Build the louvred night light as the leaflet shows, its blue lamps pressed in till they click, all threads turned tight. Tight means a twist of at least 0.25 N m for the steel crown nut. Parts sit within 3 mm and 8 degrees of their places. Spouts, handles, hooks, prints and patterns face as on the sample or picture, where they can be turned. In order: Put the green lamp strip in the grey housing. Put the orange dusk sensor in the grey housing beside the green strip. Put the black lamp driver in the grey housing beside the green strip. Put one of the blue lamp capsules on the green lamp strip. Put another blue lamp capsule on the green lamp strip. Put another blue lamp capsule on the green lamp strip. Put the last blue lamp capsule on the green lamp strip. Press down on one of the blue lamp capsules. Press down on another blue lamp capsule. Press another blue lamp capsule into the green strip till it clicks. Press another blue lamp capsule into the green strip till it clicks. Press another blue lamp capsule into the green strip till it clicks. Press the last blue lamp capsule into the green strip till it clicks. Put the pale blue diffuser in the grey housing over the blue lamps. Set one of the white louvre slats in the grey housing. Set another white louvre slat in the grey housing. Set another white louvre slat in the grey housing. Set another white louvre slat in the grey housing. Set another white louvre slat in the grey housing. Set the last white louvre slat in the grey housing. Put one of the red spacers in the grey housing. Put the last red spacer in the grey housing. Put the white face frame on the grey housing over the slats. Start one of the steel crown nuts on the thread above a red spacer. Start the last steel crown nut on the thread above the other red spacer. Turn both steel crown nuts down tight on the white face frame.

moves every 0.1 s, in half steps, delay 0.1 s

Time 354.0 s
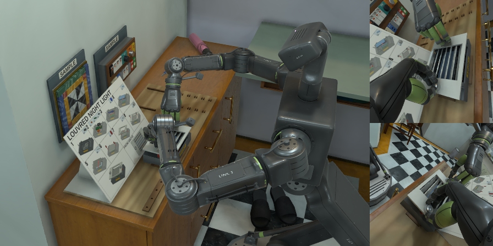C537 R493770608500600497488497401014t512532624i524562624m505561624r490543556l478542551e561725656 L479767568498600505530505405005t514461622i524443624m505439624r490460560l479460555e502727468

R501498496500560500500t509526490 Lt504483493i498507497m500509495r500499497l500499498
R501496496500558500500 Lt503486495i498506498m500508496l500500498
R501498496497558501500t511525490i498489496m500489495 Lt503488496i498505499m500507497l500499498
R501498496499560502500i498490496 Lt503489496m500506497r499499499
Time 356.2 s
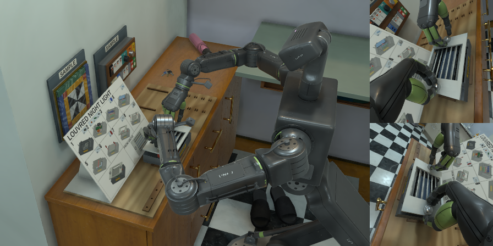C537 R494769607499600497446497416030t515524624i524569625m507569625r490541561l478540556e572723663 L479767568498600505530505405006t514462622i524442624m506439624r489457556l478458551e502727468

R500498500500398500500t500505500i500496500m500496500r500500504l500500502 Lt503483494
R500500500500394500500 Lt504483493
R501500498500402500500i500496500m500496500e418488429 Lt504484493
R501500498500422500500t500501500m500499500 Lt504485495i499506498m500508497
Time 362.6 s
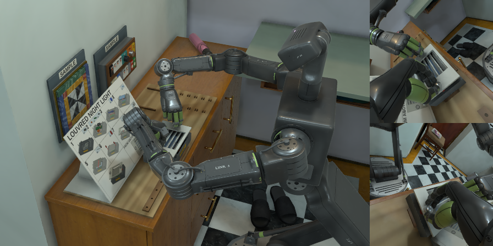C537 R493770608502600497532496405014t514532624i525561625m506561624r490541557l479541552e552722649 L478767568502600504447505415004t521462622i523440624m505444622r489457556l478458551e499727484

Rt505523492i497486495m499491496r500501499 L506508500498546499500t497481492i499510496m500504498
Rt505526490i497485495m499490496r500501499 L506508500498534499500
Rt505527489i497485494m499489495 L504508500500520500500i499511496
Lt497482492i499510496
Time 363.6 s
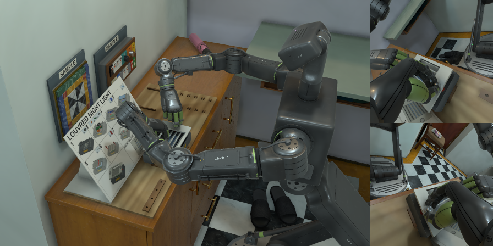C537 R493770608502600497532496405014t514532624i525560625m506561624r490543556l478542551e552722649 L478767568503600503422504438002t521461622i523440624m505448620r490458557l478459551e499725494

Rt506522492 L507508498500448500500t494515503i500490502m501482506r500501505l500501504
L503506497500420500500t494515503i500494501m501483506e505512412
Rt505520493m500493497 L503498497503402499500t497509501m500495501r500500502l500500502
Ri498487495 L503494497504404500500t500502500m500501500
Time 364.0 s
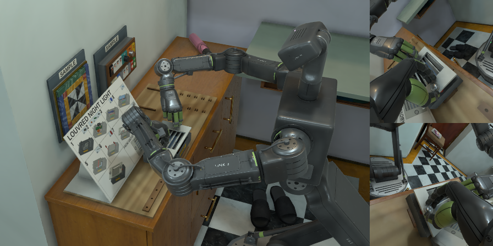C537 R493770608502600497532496405015t515531624i523562625m506561624r490543556l478542551e552722649 L479768568501600503457503410032t514477625i523431626m507428626r490459563l478460556e500727478

L505496498502412501500t501498499m500503499
L504498500502422501500t501491500i500506500m500511500r500501502l501501502
L504498501503432499500t501493500m500506500
Rt505522493i498487495 L502500501503450499500i500506500m500506500
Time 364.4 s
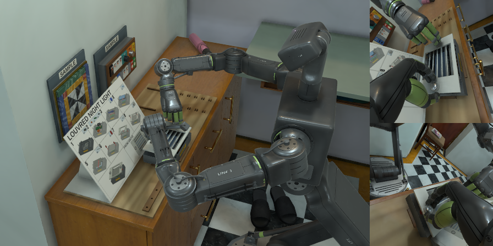C537 R493769608502600497531496405015t515531624i524561625m506561624r490543556l478542551e552722649 L479768568499600504511504401028t515475624i523432626m507432626r490459565l478461559e501726469

L501500498500476500500t500495500i500505500
Lt501492498i500504499m500505498l500500499
Lt502477492i498511496m499512495r500499498l500499498
R501498498500508500500 L503500499500500500500t504465483i497517492m499519490r500500497l501500497
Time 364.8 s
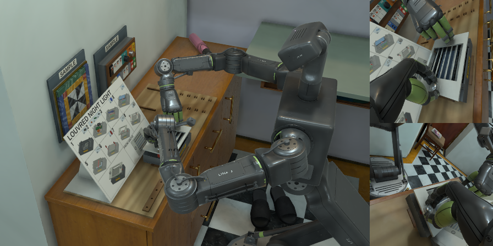C537 R493769608502600497532496405014t515531624i525561625m506561624r490543556l478542551e552722649 L479768568498600504533505406018t515470625i524438626m507437626r490460566l479461560e501726468

R503498499500520500500t505520493 Lt504466484m499518491l501499497
R503498499500536500500t505519493 Lt504466484i498518493m498519491r500500497
R503498499500550500500i497488496 Lt505464483i497519493m497520491r500500497l501499498
R503498499500556500500t507518494m499493497 Lt505471488i498515495m499516493l500500498
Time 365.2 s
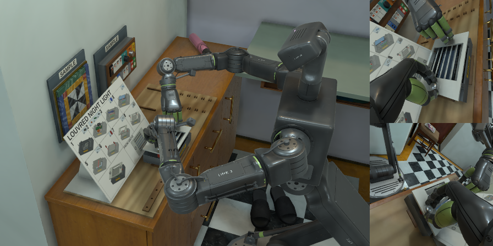C537 R493770608501600497518497402014t513531624i525561625m506561624r490543556l478542551e555722652 L479768568498600504533505406014t514468624i524439625m507439625r490460563l479460556e501726468

R503498499499558502500t509521493m499492497e548494537 L500498500t505476491i498512496m502513495r500500497l500500498
R501498498499560502500t512522492i497489496m499491496 Lm502513494l500500498e499496504
R503498497500560500500 Lt504477492i498511496m500512495r500499497l500499498
R503498497500560500500t514521492 Lt503478492m500511495l500499498
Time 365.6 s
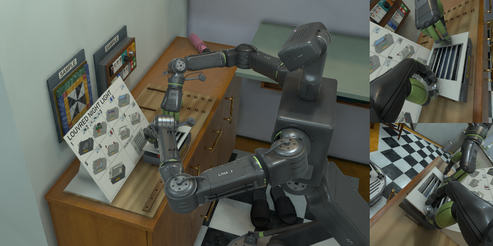C537 R494770607499600497476497403014t509532624i524560625m506561624r490543556l478542551e565721659 L479768568498600504533504406015t514469624i524439625m506439625r490460559l479460554e501725468

R501498496499560502500 Lt503481494i498509497m500510496r500499498l500499498
R499498497499560502500t511522492m500490495 Lt503482494m499509496r500499498
R499498497500560500500t512524491i498490496m500488495 Ll500499499
R499498497500556500500t512525491i498490496 Lr500499499
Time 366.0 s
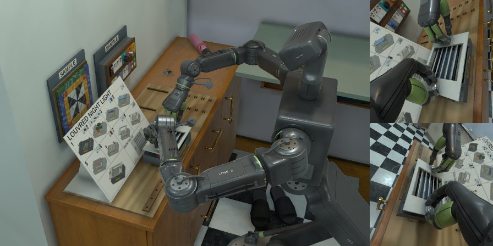C537 R494770607498600497438497422014t512531623i524558624m506563625r490543556l478542551e573719664 L479768568498600504533505406015t515470624i524439625m506439626r490459557l478459551e501725468

R496496499499546502500t512527490i498489496m499485494 Lt503478492i498510496m500511495r500498499
R497496501499530502500t503523492i498492497 Lt503476491i498512496m500512494
Rt494515494i499495498m500488496 Lt503474490i498513495m500513494
Rt493508497i499495498m500492497 Lt503473489i497514495m499514493
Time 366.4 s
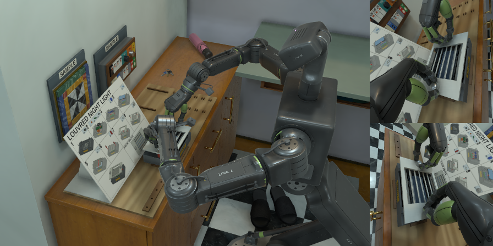C537 R494769606496600497417495445000t525544620i523554623m505560624r490543556l478542551e576718665 L479768568498600504533505406015t515469624i524439625m506439625r490457556l478458551e501725468

R504502508503502499500t492503499i500497499m500495498 Lt503476491i497513495m499512494
Rt492499501i500498500m500496499 Lt503481494i498510497m500510496
Rt492496501i500499500m500497499 Lt503479493i498512496m500511495
R500502511t492495502i500500501m500498500r500500501 Lt504475490i498514495m500513494
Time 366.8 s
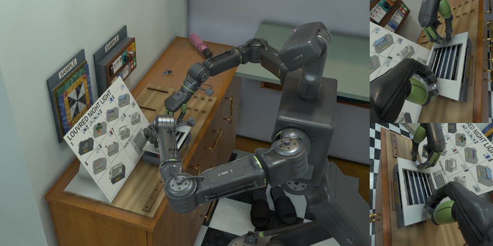C537 R494769605496600497416495446000t524545621i523556624m506559625r490543556l478542551e576718665 L479768568498600504533505406015t515469624i524438625m506439625r490457556l478458551e501725468

R500504513503498499500t491489503i500505501m500503500r500500503l500499501 Lt503474490m499514494
R499504515503484499500t491483504i501510501m500508501r500498508l501498506 Lt503475491m499513494
R499504515503462499500t491481503i500512500m500509500r500499506l501498505
R499504515504442500500t489477504r500499503l500499503
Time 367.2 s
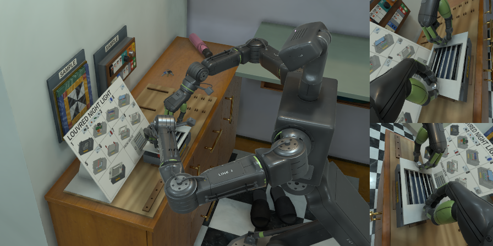C537 R494769605497600496423495436008t525542621i524565625m506566625r490541562l479540556e575718665 L479768568498600504533505406014t515468624i524438625m505439625r490457556l478458551e501725469

R499504515504426500500t486475504r500500502l500500502e470520482
R498502510503414499500t485479502i500501500r500500502l500500502e452532469 Lt503477491i498513495
R499500502499402497500t493492500e433526456 Lt503484495i498509497m501509496
R501496498498398499500t501509500i500496500m500495500r500499502l500500502 Lt503481494i498510497m501509496
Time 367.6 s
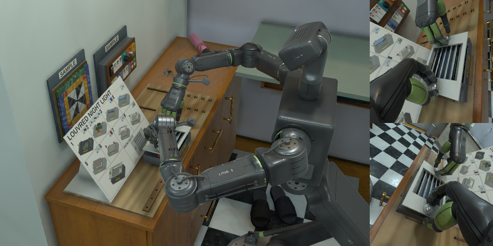C537 R493769608499600497464497407036t511518625i524569625m506569625r490541564l478539558e569722662 L479768568498600504533504406014t514469624i524439625m505440625r490457556l478458551e501725468

R501496496500412500500t504516500 Lt504477492i498511496m500510495
R503498497500434500500i500496500 Lt503482494i498509497m499508496
R503500497500464500500t502507500i500496500m500495500
R503500499502488501500t501499500i500496500 Lt503482494m500509496
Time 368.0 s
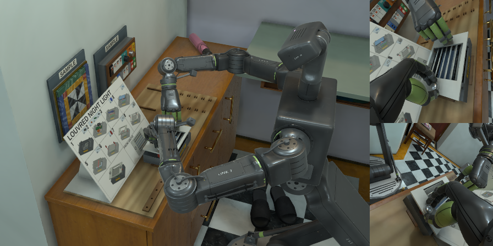C537 R493769608501600496521496402019t514530625i524565625m506564625r490540566l478539559e556724652 L479768568498600504533504406015t515469624i524439625m506439625r490457555l478458551e501725468

Rt501502499i500498500m500499500 Lt503479493i499510496m500510496
Rt502517495i499494498m500495497r500501499l501500499 L501498498500502500500t503478492i499511496
Rt504531488i498488495m500489494r500500497l501500497 L501498498500512500500m499511495
Rt505534485i498486494m500487493 L501498498500524500500
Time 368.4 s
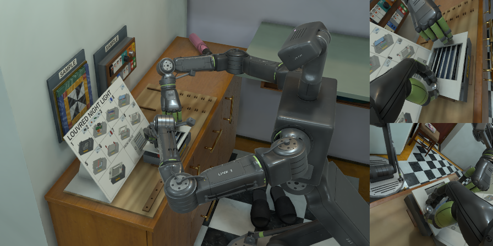C537 R493770608501600497523497403015t514532624i524563625m506561624r490540565l479539558e554724650 L479768568498600504530504405015t515469624i524439625m506439625r490457555l478458551e501725468

Rt505536483i497483494m499485493r500500497 L503498499500540500500t503478492i497512496
Rt506536482i497482493m499484492r500500497l501500498 L501498498500550500500
Rl501501498 L501498498500554500500t501477492i497513496
Rt505533484i498483493m500486493r500500497l500501498 L503498499502556501500t499477492i498514495
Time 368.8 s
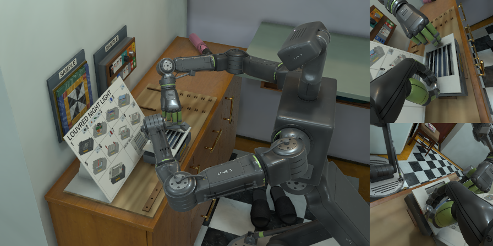C537 R493770608501600497522497403014t514533624i523563625m506561624r490540561l479539555e554723650 L479768568500600504502504400014t519468624i523437625m505441624r490457555l478458551e501725470

Rt505531486i498484494m499487494l500500498 L503498499500558500500t496478492i498515495
Rt504529488i498486495r500501497l500500498 L504498500500558500500t494476491i498517494m501510496
Rt504527489i498487495m499489495l500501498 L504498500500556500500t492475490i498518493
Rt504525490i498487496r500501498l500501498 L504498500500554500500t490474489i498519493
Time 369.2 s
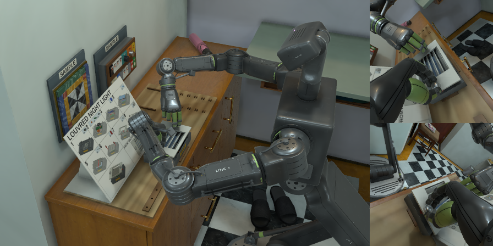C537 R493770608501600497523497403014t514533624i524563625m506561624r490540558l479540553e554723651 L478768568502600505462505408011t524467624i523437626m505444624r490457555l478458551e500727477

Rt503518494i498491497m500493497r500501498 L504498500500548500500t487476490i498518493m500506497e493488553
Rt503516495i498492498m500494498l500501499 L505498498500536500500t484479491i498514495m500503498
Rt503517494i498491497m500493497r499501499 L505496498499520502500t482482493i499512496m501501499
Rm500493497r499502499 Lt483484494m501500499
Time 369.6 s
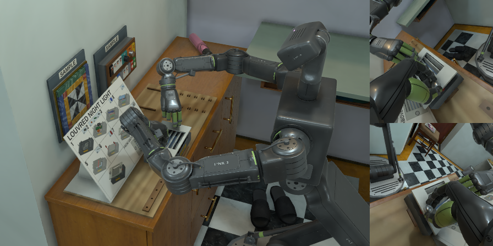C537 R493770608501600497523497403015t514532624i524563625m506561625r490541556l478541551e554724651 L478768569503600505437506423010t526466623i523437626m505446624r490457555l478458551e499726486

Rt503519494 L505498498498504499500t483485495
Rt503521492i499489496m499491496 Lt484486495i499511497m501500500
Rt503523492 Lt484487495i498512496m501499500
L508496496499502502500t494491497i499509497
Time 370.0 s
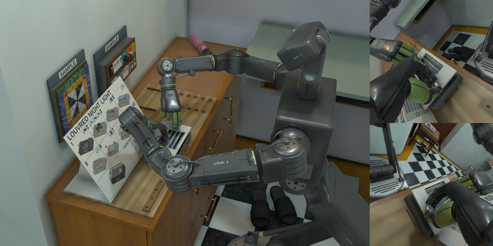C537 R493770608501600497523497403014t514533624i524563625m506561624r490543556l478542551e554724651 L478768569503600504436505424011t525467624i524436626m505445624r490457555l478458551e499726488

Rt504523491i498488496m500490496 L508498495499500502500t496497499i499503499m500499500
Rt504525490i497487496 L511498493498494499500t500501500i500499500
Rt504526489m500489495 L511498493498472499500t499503500i500496500m500496500
Rt504527489i497486495m499488494 L508496495500448500500t499505500i500495500m500494500
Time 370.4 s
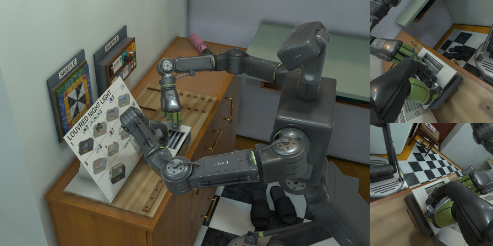C537 R493770608501600497522497403014t514533624i524563625m506561625r490543556l478542551e554724651 L479768569503600504439505421013t526469624i524435626m505445623r490457555l478458551e499726486

Rt504525490m499488495 L508496495500428500500t494508501i500494500m501486502r500502504l501502502
Rt504521492i498488496m499491496 L508496495500416500500t492505501i500497500m501485502l500501503
Rt504522492m500491496 L503496497500414500500t490496501i500506500m501495502r500503510l501502508
Rt505525490i498487495m500490495 L501496498502424501500i500506500m501499501e504478461
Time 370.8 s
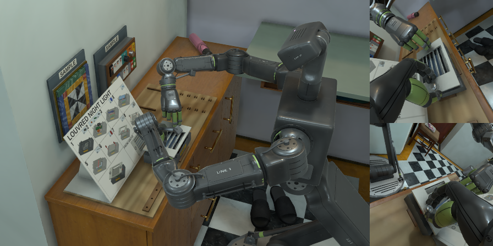C537 R493770608501600497522497403014t514533624i524563625m505561624r490543556l478542551e554724651 L480768568500600504496504400029t518475625i524431626m506430625r490459561l478460555e501726471

Rt505528489i498486495m500488495 L502498501502442501500t497493500i500506500m501500500l501501505
Rt505529488i498485495 L502500501502468501500t500496499i500503499m500502499
Rm500488494 L502500501t502483494i499509497m499509497r500499499l500500499
Lt503472489i498513495m499514495r500500497l500500497
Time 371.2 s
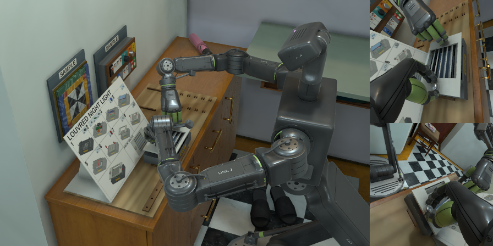C537 R493770608501600497522497403014t514533624i524563625m506561624r490543556l478542551e554724650 L480768568499600505523505403020t514470625i524437625m506432625r490460566l479461559e501723468

R503498499500504500500t505527489m499488495 Lt504468486i497515494m499514494
R503498499500514500500 Lt505466485i497517494m500512495r500500497l501500497
R503498497500528500500t505526489i497487495m499490495e523498519 Lt506463482i497519493m500513495r500500497
R503498497500542500500t505523492i498489496m500491496 Lt507462480i497520492m500513494r500500497l501499498
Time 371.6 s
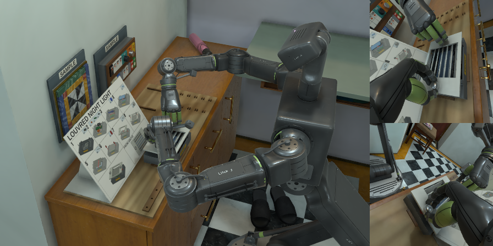C537 R493770608501600497515497401013t513533624i524562625m505560624r490543556l478542551e555724651 L480768568499600505524505403014t513467624i524438625m506439623r490460562l479461556e501723468

R503498497497552501500t506525491i498488496m500490496 L504498501t507463481i496519492r500500497l500500498
R503498497497554501500t508525490m500489495 Lt506466484i496517493m499511495r500500497l500500498
R503498497500554500500t510525490i498490496 Lt506470487i496516494m499510496l500500498
R503498497500556500500t513524491i498492497m500489495e541488528 Lt506472488i497515494m499508496r500499498l500499498
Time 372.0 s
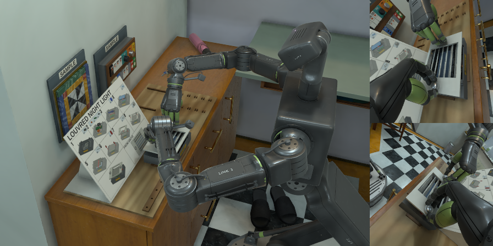C537 R494770608500600497479497402013t508533623i524560624m506562625r490543556l478542551e564724658 L480768568498600505524505403013t513467624i524438625m506439623r491460559l479460553e501723468

R503498497499556502500t514522492m500490495 Lt506474489i498513495m500507497
R503496497499554502500t516522493 Lt506475490m500506497r499499499
R504496495500554500500t518521493 Lr499499499l500499499
R502498494500556500500t519522492 Lt506473489i497514495m500508497
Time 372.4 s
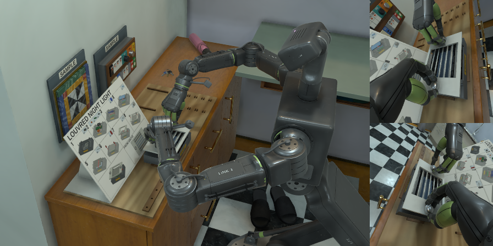C537 R494770607498600497443497418012t506533623i525560624m506562624r490543556l478542551e572722663 L480768568498600505524505403014t514467624i524438625m506438623r490459557l479459552e501723468

R500498496500552500500 Lt506472488r500499499
R500496496499542502500 Lt506471487i497515494m500509496r500499499
R497496497499532502500t517524491m499487495
Rt518525490m499486494 Lr500498499
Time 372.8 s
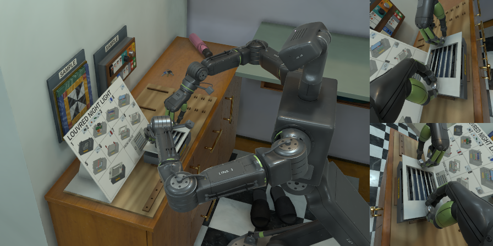C537 R494770607497600498419496441013t508532624i524559624m507563625r490543556l478542551e576720665 L480768568498600505524505403014t514467624i523438625m506438623r490458556l478459551e501723468

hold
Lt507469486i498516494m499510496
Lt507468486
Rt512516495i498495498m499493497
R501496498501500498500t502503500i500499500m500499500 Lt507469486m500509496
R500496500501490498500t500498500i500502500m500502500
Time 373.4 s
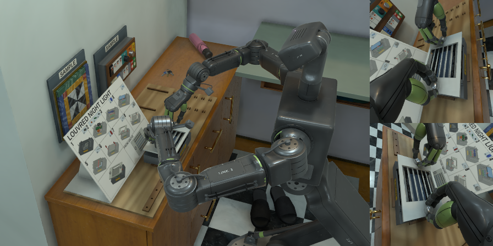C537 R494770607497600498417496444014t509531624i524559624m507562625r490543556l478542551e576720665 L479768568498600505524505403013t514467624i525438625m505439623r490457556l478459551e501723468

R499496502500466500500t501496500i501504500m500504500 Lt507470487
R499498502502444501500t502493500i500507500m500507500r500499501l500499501
R499496502502428501500t505494500i500508501m500505500r500499502l500500503
R500496500500418500500t505497500i499505501r500498506l501498505e452528469 Lt506471488i496515495
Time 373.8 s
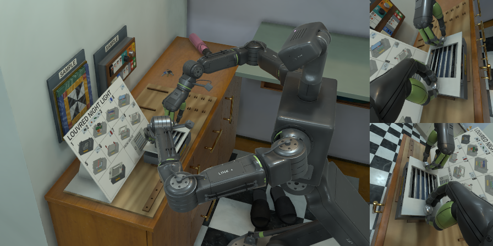C537 R493770607498600498437497423025t509526624i524565624m507568625r490542556l478541551e574721664 L479768568498600505524505403014t514467624i525438625m506439623r490457556l478459551e501723468

R500496500500406500500r500499504l500499503
R503498499500398500500t503505500i500498500m500497500r500499508l501498506
R501498498500408500500i500491500m500496500
R501500498500428500500i500496500 Lt507472488i498515494m500508496
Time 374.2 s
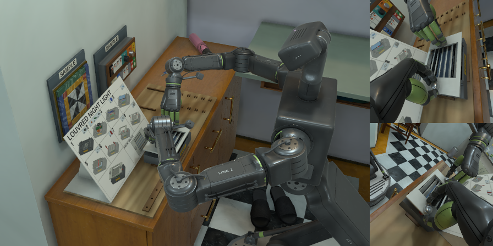C537 R493769607500600496500496400026t514526624i524567625m507567625r490541564l478539557e562725656 L480768568498600505523505403014t514467624i523438625m506439623r490457556l478459551e501723468

R502500501502456501500t500503500i500496500m500496500r500500501
R502500501t500498500i500497500m500496500 Lt507473489m500508497
Rm500496500 Lt507471488i498516494m500509496
Rt500504500i499499500m499500500 Lt507470487
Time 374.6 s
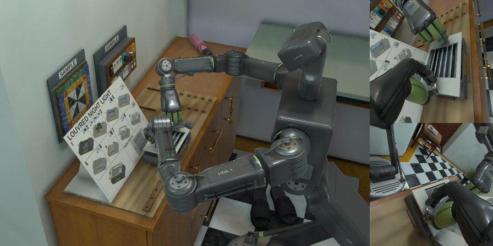C537 R493769607501600496527496404020t515527624i524562625m507562625r490540566l479539560e553725649 L480768568499600505523505403014t514467624i523438625m506439623r490457556l478459551e501723468

Rt501517496i498494498m499495498r500500498l500500498
Rt503528490i498488495m499490495r500500497l501500497
R502498501500510500500i498487495
R503498499500522500500t503523491r500500497l501501497e516500515 Lt507471488
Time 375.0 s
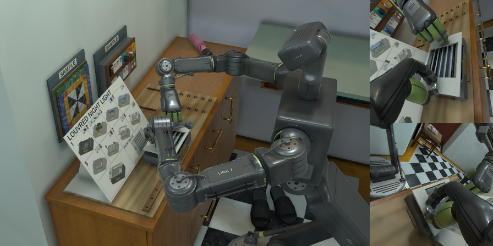C537 R493770608501600497526497403014t515532624i524562625m506560624r490540564l479539557e553725649 L479768568498600505523505403014t514467624i524438625m506439623r490457556l478459551e501723468

R504498500500538500500t503524491i497485495m500491496r500500497
R504498500500550500500t504527489i497485494m500490495l500500498
R503498499500554500500t507530486i497484493m499488494r500500497l500500498e545500534
R503498499499556502500t509533485i497483493m499486493l500500498
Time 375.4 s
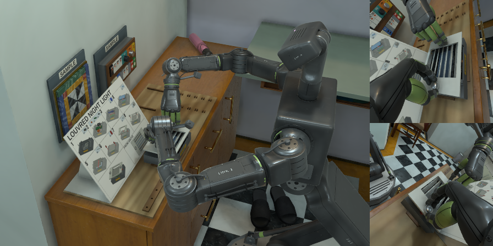C537 R493770607501600497496497400014t510532623i523560625m506561624r490540561l479540555e559725654 L479768568498600505523505403014t514467624i524438625m506439623r490457556l478459551e501723468

R503496499499556502500t512534484m499484492r500501497l500501498
R501496498499556502500t514534484l500501498
R500496500500556500500t517532485i498487494r500501498
R500496500500556500500t519530487i498488495m499485493r500501498l500501499e531484520
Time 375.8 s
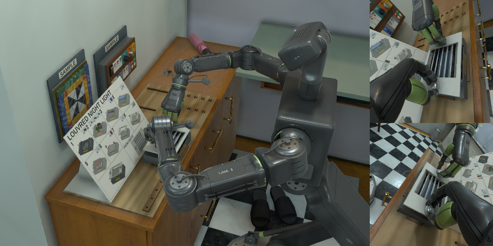C537 R494770607499600497457497410011t505533622i523558624m506561624r490541558l478541552e569725661 L479768568498600505523505403014t514467624i524438625m506439623r490457556l478459551e501723468

R503496499499550502500t520527489i498489496m499487494l500501499
R503496499499538502500t522524490i498490496m499488494r500501499
R503496499500524500500t523523492i497491497m499489495r499501499
Rt524521492m500490495
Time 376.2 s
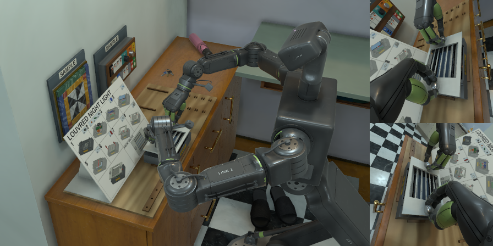C537 R494770607497600497432496427010t504534622i525558624m506560624r490542556l478542551e574722664 L479768568498600505523505403014t514467624i524438625m506439623r490457556l478459551e501723468

Ri497492497
Rt516521492m500489495r500501500 Lt507472488i497515494
Rt512519493i498493497m499490495
R499498497500500500500t505508498i499497499m500496498
R498498499500496500500t500499500i500501500m500501500r500499500
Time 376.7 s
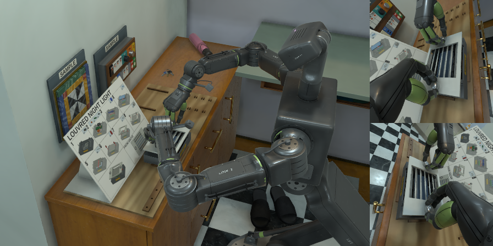C537 R494770607497600498430496429014t513531623i524559624m505562624r490543556l478542551e575722665 L479768568498600505523505403014t514467624i524438625m506439623r490457556l478459551e501723468

R498496499500476500500t500498500i500503500m501503500 Lt507470488i497516494
R498496499501452498500t501496500i500505500m500505500
R497498501501422498500t502494500i500508500m500507500r500498502l501498502e451528467
R500496500500400500500t503500501i499503501m500500501r500498507l501497507
